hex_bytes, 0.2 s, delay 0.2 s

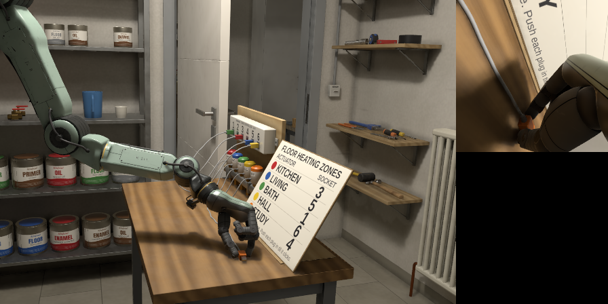R 49 487 1069, 15 74 -65, 98 -5 18, 6, tips 18 37 149, 21 73 150, 8 52 90, -14 48 80. Base. Camera 504, 1 21 98, 100 -3 0

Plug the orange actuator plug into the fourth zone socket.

79A80373D800800800FFF8068707DE80E7847D17FB7FD7D38008007CE800800800
